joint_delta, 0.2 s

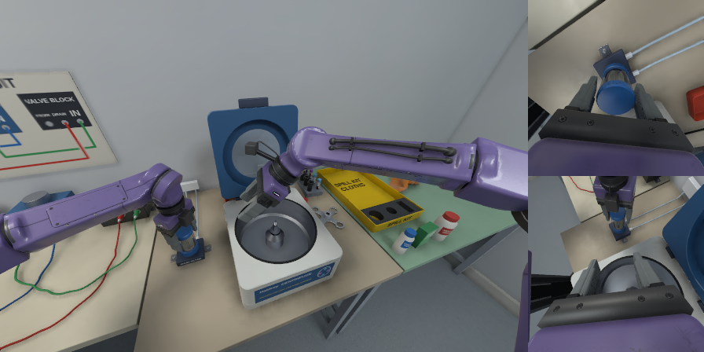R joints 136 32 62 101 -11 -58 152, 463 29 234, 2 65 -76, 100 0 2, 60. L joints 111 55 76 107 67 109 85, 485 226 91, 0 0 -100, 93 -36 0, 64. Torso joints 671. Base. Camera 138 -4 554, 82 -3 -57, -4 -100 0

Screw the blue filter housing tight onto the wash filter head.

L487501515499489509712500 B500500500
